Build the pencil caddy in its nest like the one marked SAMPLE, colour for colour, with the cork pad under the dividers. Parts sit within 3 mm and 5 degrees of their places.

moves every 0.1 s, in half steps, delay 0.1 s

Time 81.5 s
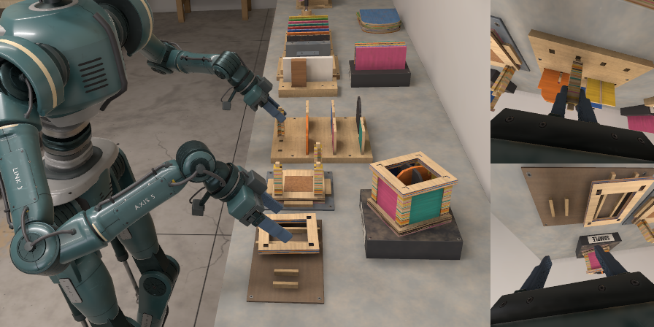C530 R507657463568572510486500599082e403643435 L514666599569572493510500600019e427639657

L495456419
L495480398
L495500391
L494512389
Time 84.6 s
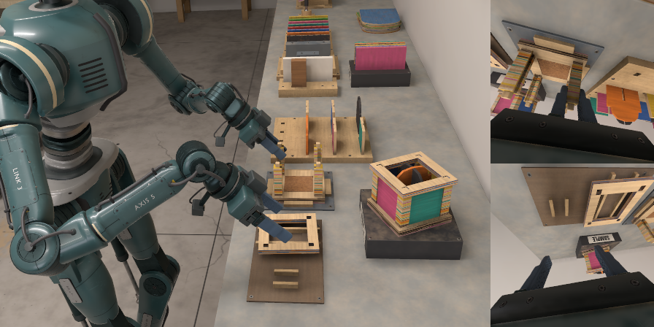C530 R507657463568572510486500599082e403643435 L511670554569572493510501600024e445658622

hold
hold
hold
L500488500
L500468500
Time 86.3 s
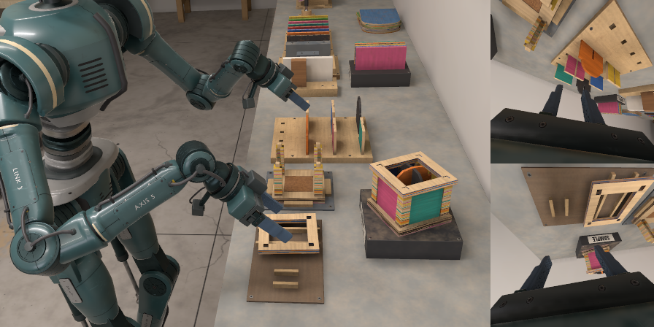C530 R507657463568572510486500599082e403643435 L526647577564571529458501591036e459651614

L536522560502460499500
L533524559502462499500e512492500
L533524559502462499500e513490499
L533522559503460498500e516488495
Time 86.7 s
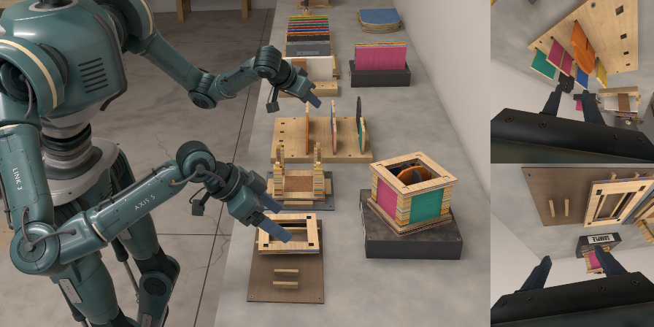C530 R507657463568572510486500599082e403643435 L534652590553571547434500575036e461650613

L533522559502460499500
L533522559502460499500
L532524558502460499500
L531524556502462499500
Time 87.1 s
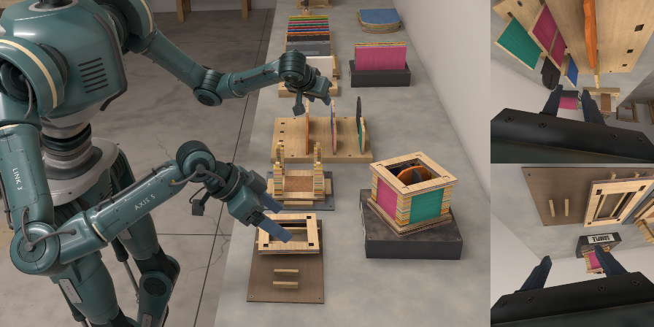C530 R507657463568572510486500599082e403643435 L541657602538570561415500552036e465647611

L530524557502462499500
L530522557500462500500
L528520551500464500500
L526518543502468499500
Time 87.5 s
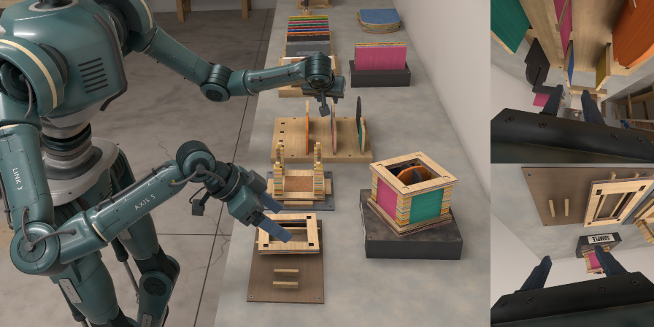C530 R507657463568572510486500599082e403643435 L548661614519569570404500527036e470642607

L518514534502476499500
L512510523500484500500
L507506515500490500500
hold
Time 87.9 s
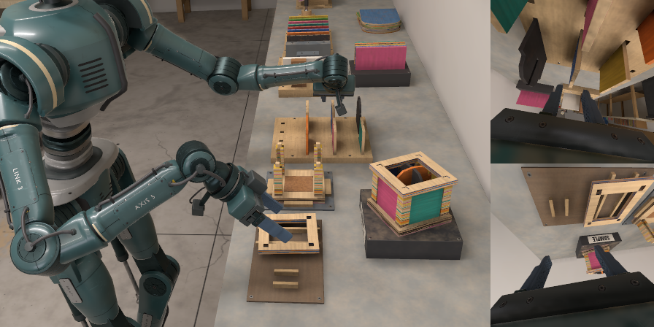C530 R507657463568572510486500599082e403643435 L552664620507569572401500511036e476636604

hold
hold
hold
L502514499501500497488
L502526499
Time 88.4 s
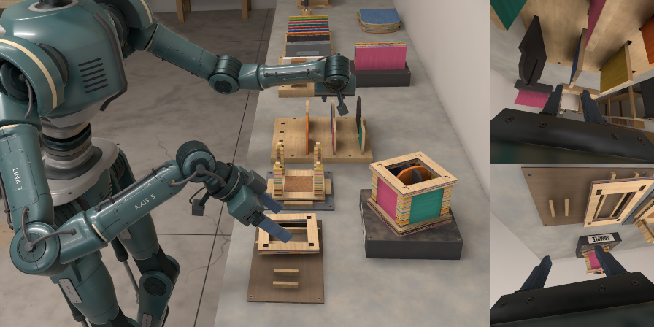C530 R507657463568572510486500599082e403643435 L552664621507568573400500510036e477635603

L502532499501500497500
L500530500
L500528500
L500522500
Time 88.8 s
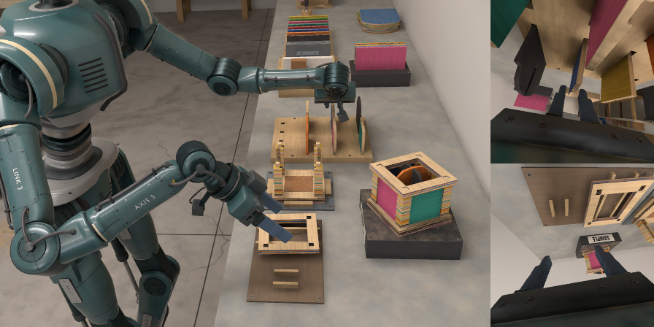C530 R507657463568572510486500599082e403643435 L552670620508568573400502510024e476636602

hold
hold
hold
L500500500500500500476
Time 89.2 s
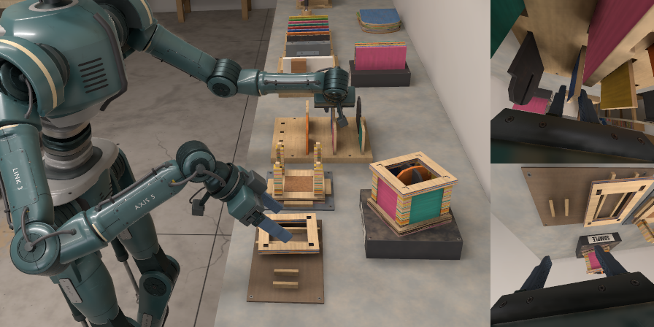C530 R507657463568572510486500599082e403643435 L552672620508568573400502510024e476637602

hold
hold
hold
hold
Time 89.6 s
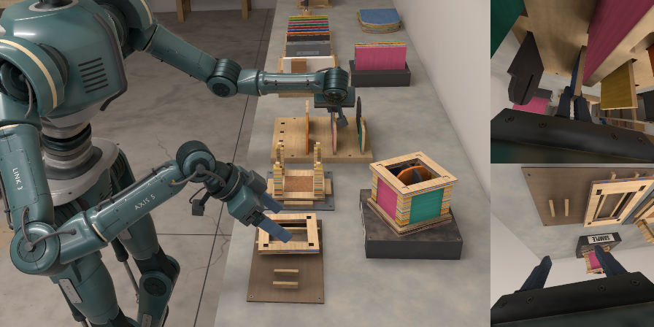C530 R507657463568572510486500599082e403643435 L552673620508568573400502510008e476637602

hold
L500496500
L500480500
L499458498500502500500
L499434494500504500500
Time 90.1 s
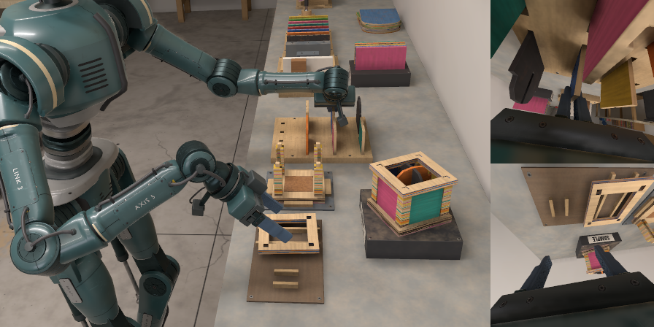C530 R507657463568572510486500599082e403643435 L552671620508568573401502510008e476637602

L496420486500510500500
L492414472500520500500e497502523
L484422458501530502500
L481440449501536502500
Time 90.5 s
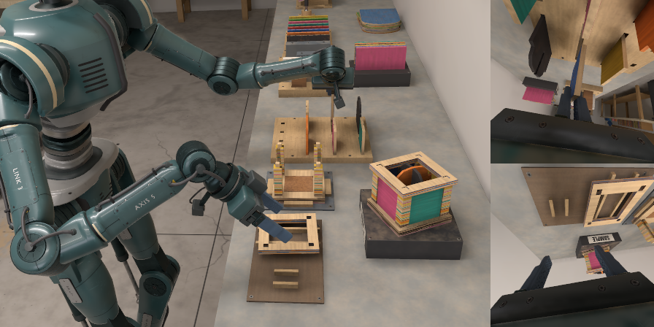C530 R507657463568572510486500599082e403643435 L551656617514568572402502518007e476637605

L479458445500540500500
L479472442500540500500e475528501
L479478442500538500500e476526496
L479484442500538500500
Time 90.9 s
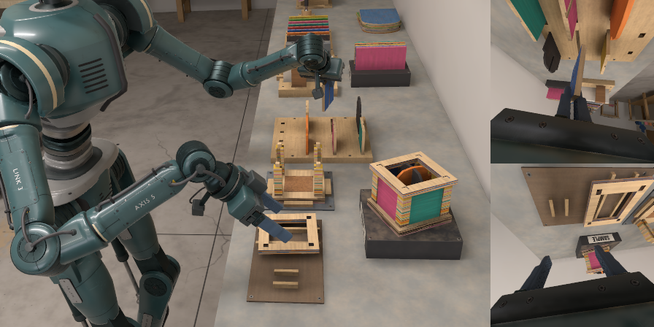C530 R507657463568572510486500599082e403643435 L547646606533568565410502544007e472641608

L479490442501538502500
L478494443501538502500
L478494441500540500500
L477494439500540500500
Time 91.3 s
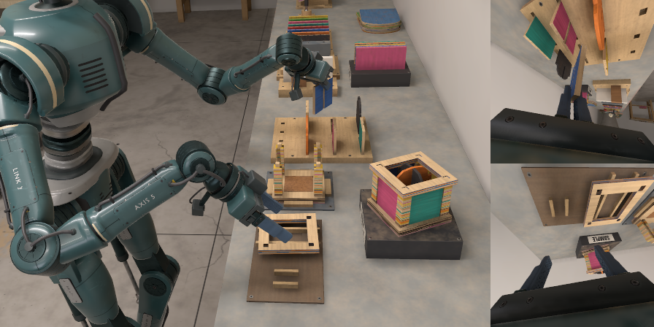C530 R507657463568572510486500599082e403643435 L542643594549568554426501567007e468645608

L477494442500538500500
L476494440500538500500
L476494440500538500500
L476494440498540501500e491506508
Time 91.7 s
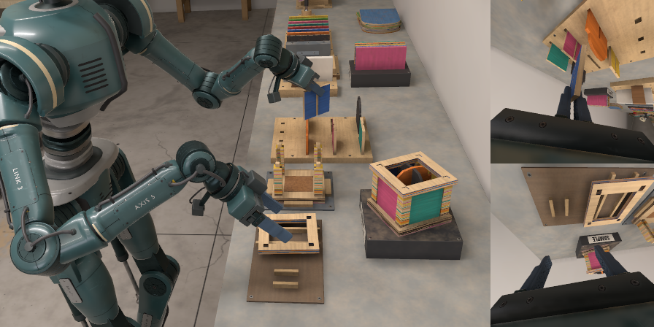C530 R507657463568572510486500599082e403643435 L537642582563568538448501585007e464649609

L476496440498540501500e492506510
L474496441500538500500e492506507
L473498439500538500500
L473498439500540500500
